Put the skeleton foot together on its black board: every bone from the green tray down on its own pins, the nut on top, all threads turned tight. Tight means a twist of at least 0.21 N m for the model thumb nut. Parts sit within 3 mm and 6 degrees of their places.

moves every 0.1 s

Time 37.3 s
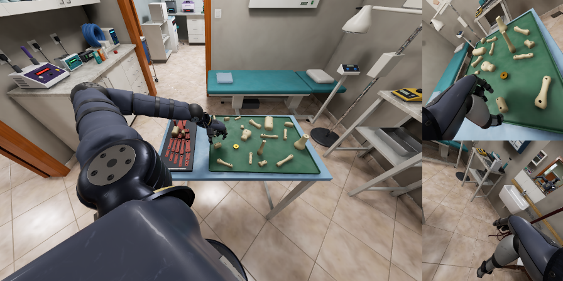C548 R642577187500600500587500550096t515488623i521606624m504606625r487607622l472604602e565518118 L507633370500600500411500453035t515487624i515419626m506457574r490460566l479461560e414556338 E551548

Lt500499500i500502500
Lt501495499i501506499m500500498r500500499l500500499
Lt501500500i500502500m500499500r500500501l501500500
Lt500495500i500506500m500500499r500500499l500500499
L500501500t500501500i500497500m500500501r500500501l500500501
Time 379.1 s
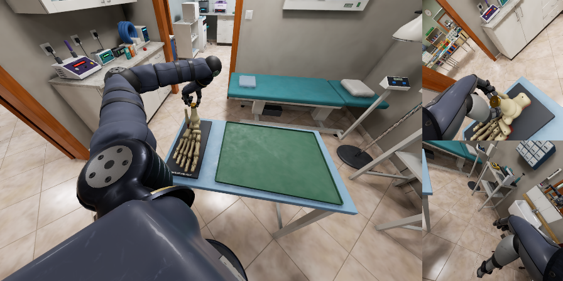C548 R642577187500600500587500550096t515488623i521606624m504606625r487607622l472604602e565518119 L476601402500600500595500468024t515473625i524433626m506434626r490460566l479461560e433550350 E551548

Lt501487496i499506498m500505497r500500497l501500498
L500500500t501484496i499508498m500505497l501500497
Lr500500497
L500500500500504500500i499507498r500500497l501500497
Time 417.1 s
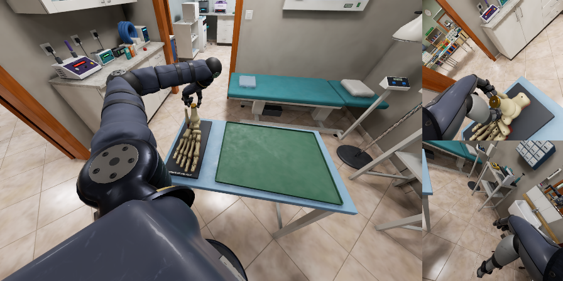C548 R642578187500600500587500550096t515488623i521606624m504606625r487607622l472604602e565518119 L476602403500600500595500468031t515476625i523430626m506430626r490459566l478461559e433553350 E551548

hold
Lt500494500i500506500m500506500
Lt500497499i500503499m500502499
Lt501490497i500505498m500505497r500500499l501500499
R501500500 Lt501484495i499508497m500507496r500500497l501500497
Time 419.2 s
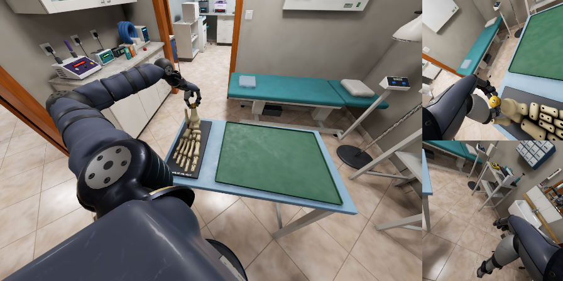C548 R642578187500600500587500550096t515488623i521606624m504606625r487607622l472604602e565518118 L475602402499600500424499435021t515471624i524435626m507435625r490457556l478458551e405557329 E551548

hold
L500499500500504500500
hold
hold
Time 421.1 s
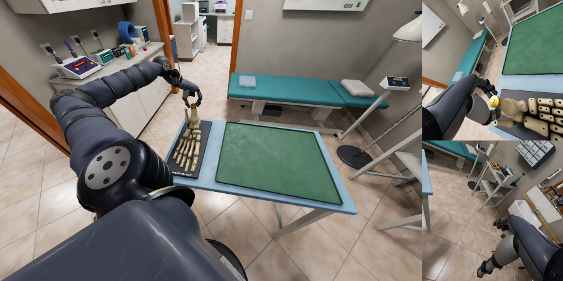C548 R642578187500600500587500550096t515488623i521606624m504606625r487607622l472604602e565518119 L475602402500600500412500453030t515475624i525430626m507431626r490457556l478458551e405557330 E551548

L501500500500496500500r500502503l500501501
L501500500500481500500i499500500r500502506l501502505
R500500499 L500500500500465500500r500501505l500501504
L500499499500458500500r500500503l500501503
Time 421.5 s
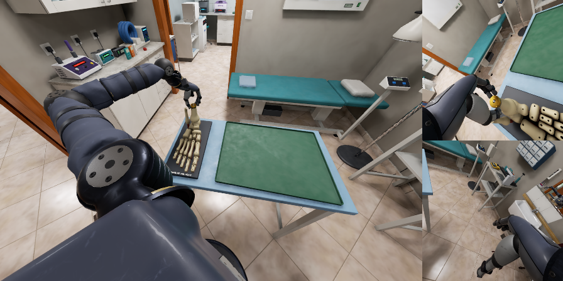C548 R642578187500600500587500550096t515488623i521606624m504606625r487607622l472604602e565518118 L475602402500600500433500425031t515476624i524430626m507430626r490459561l478460555e404556328 E551548

L501499499500457500500r500500502l501502503e501501500
L501500500500456500500r500500502l501502503
L501500501500452500500r500500502
L500501500500449500500r500500502
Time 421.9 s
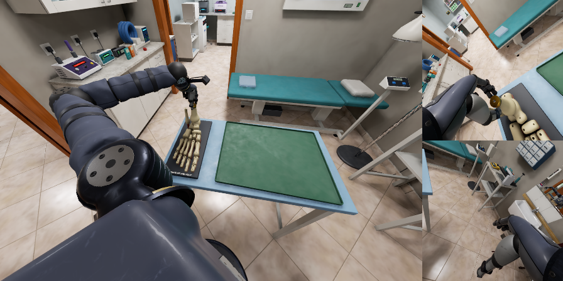C548 R642578187500600500587500550096t515488623i521606624m504606625r487607622l472604602e565518118 L476602402500600500495500400031t515476624i524430626m507430626r490459563l479462558e406555330 E551548

R500500501 L501500500500448500500r500500502l500499501
L501500500500456501500r500500502
L500500500500475501500r500500502l500499501
hold
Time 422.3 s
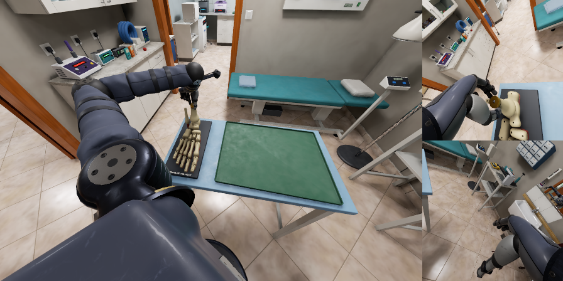C548 R642578187500600500587500550096t515488623i521606624m504606625r487607622l472604602e564518118 L475602402500600501543500410031t515476624i524430626m507430626r490459565l478461559e415554339 E551548

hold
hold
hold
R501500500
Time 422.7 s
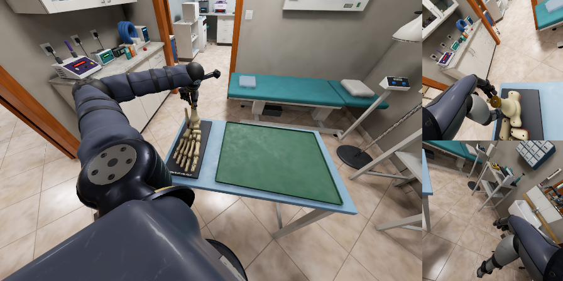C548 R642578187500600500587500550096t515488623i521606624m504606625r487607622l472604602e565518119 L475602402500600500544500410031t515476624i524430626m507430626r490459566l478461559e415554340 E551548

L502501500
hold
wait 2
Lt500498501i500503500m500503500
Lt500496501i500506500m500506500
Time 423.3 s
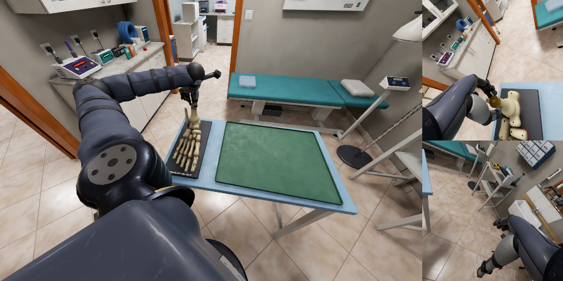C548 R642578187500600500587500550096t515488623i521606624m504606625r487607622l472604602e565518119 L476602402500600500544500410031t515476624i524430626m507430626r490459566l478461559e416553340 E551548

Lt500495500i500506500
Lt500494499i500501499m500501499
Li500504499m500503499
Lt501482495i499510497m499509496r500500498l501500499
Lt503472489i498517495m499516494r500500497l501500497
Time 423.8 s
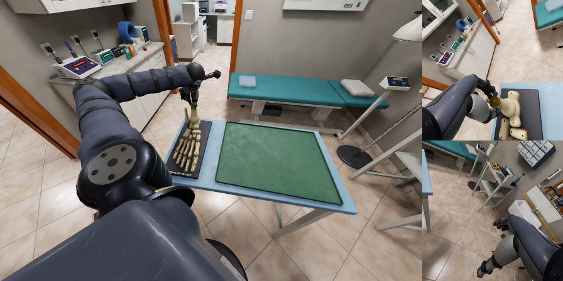C548 R642578187500600500587500550096t515488623i521606624m504606625r487607622l472604602e565518118 L476602402500600500544500410022t515471624i524434626m506434625r490459565l479461559e416554340 E551548

Lt504467486i497519494m499518492
Lr500500497
L500499500r500500497l501499498
L500499500500501500500l501499498
L500499500500512500500r500500497l500499498
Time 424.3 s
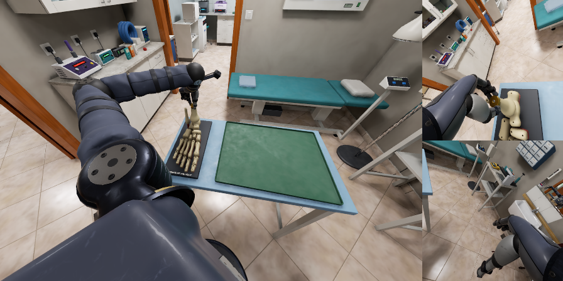C548 R642578187500600500587500550096t515488623i521606624m504606625r487607622l472604602e565518118 L476602402500600500541500409020t515470624i525435626m506435625r490460561l479460555e416554340 E551548

L500499500500526500500
L500499500500523500500t503468486r500499497l500500498
L501499500
L501499500500502500500r500499498l500499498
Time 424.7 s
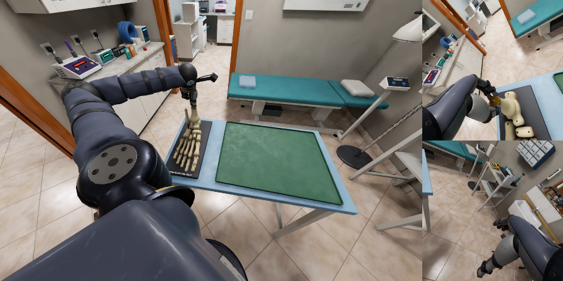C548 R642577187500600500587500550096t515488623i521606624m504606625r487607622l472604602e565518119 L476602402500600500518500402020t517470624i524435626m506436625r490459558l479460553e411554336 E551548

R501501499
L501499500i497518493m500516493r500499498
L501499500500501499500
L501499500500509500500
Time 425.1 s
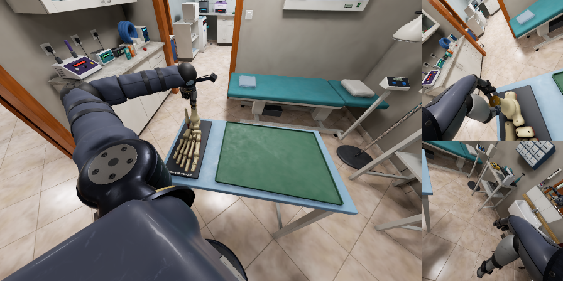C548 R642578187500600500587500550096t515488623i521606624m504606625r487607622l472604602e565518118 L476602402500600500516500401020t517470624i525435625m506436625r490458556l478459551e411554335 E551548

L501499500500519500500
L501499500500524500500e489505487
L501499500500525500500
L501499500500526499500
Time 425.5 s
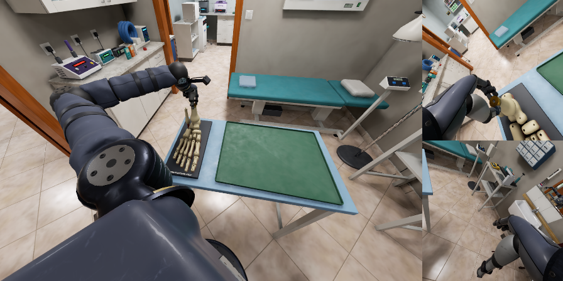C548 R642577187500600500587500550096t515488623i521606624m504606625r487607622l472604602e565518118 L476602402499600500481500402020t516470624i525436625m506436625r490458556l478459551e406555331 E551548

L501499500500526499500
L501499500500526500500
L501499500500526500500
L501499500500526500500
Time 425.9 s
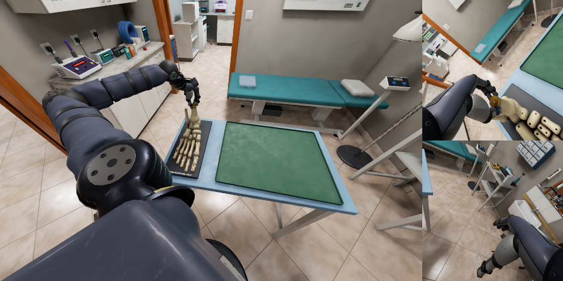C548 R642577187500600500587500550096t515488623i521606624m504606625r487607622l472604602e565518118 L476602402500600499449499414020t517471624i524436625m506436625r490458556l478459551e404555328 E551548

L501499499501526500500t500467486m500514494r499499500l500499499
L502499499500526500500
L502499499500526500500e505503505
L501499499500526500500
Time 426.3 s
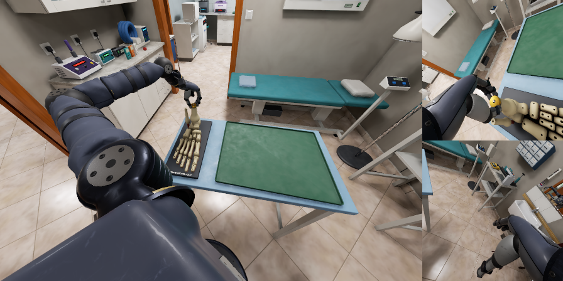C548 R642577187500600500587500550096t515488623i521606624m504606625r487607622l472604602e565518118 L476602403500600500418500442020t518471624i524436625m506436625r489457556l478458551e405556329 E551548

L501499499500526500500
R501500500 L501499499500518500500t497467486i497517494
hold
L500499499500502500500
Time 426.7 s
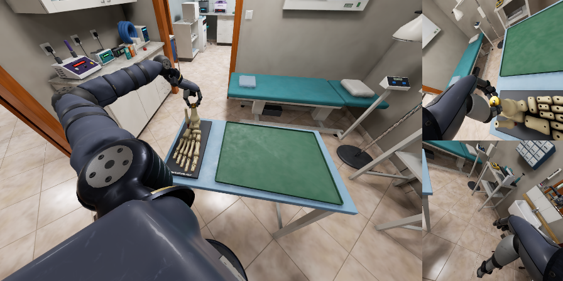C548 R642577187500600500587500550096t515488623i521606624m504606625r487607622l472604602e565518118 L476602403500600500408500460019t520470624i524437625m507436625r489457556l478458551e407556331 E551548

R500500500 Lt494467485
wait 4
L499498499t493468486i498516495
hold
hold
L500498500500512500500t492468486
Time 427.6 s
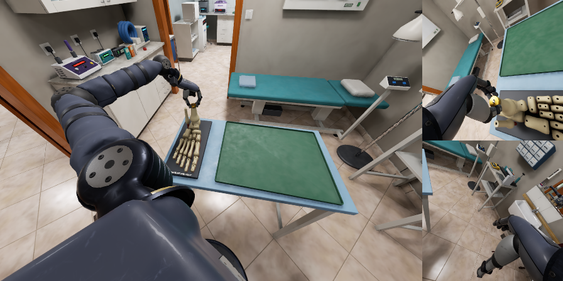C548 R642577187500600500587500550096t515488623i521606624m504606625r487607622l472604602e565518118 L475602402500600500408500460019t519470624i524436625m507436625r489457556l478458551e406556331 E551548

L500498500500524500500
L500499500500529500500
L500499500500527500500
L500498500500517500500
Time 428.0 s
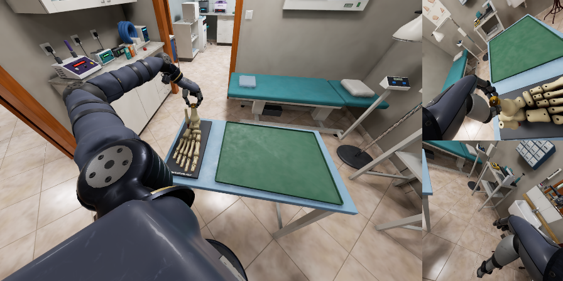C548 R642577187500600500587500550096t515488623i521606624m504606625r487607622l472604602e565518118 L476602402500600500400500495019t518470624i525437625m507435625r489457556l478458551e412555336 E551548

L500498501500507500500
Lt491468486
R500500499 L501498501
L501499501500502500500
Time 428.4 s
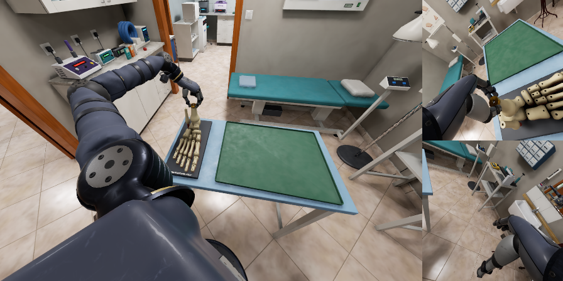C548 R642577187500600500587500550096t515488623i521606624m504606625r487607622l472604602e565518119 L476602402500600500400500500019t519470624i524437625m507435625r489457556l478458551e413554338 E551548

L501499501500508500500
L501499501500514500500
L501499501500517500500
L501499501500516500500
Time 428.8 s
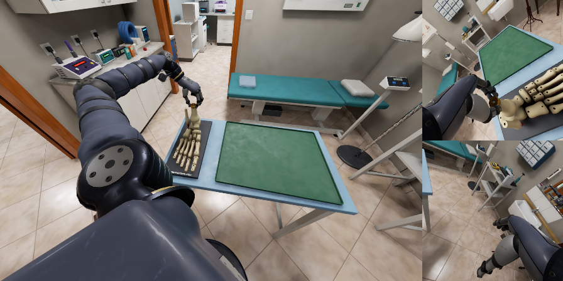C548 R642577187500600500587500550096t515488623i521606624m504606625r487607622l472604602e565518119 L476602402501600500401501516019t518470624i524437625m507435625r489457556l478458551e416554340 E551548

L501499501500511500500
Lt489468485i497514495
hold
hold
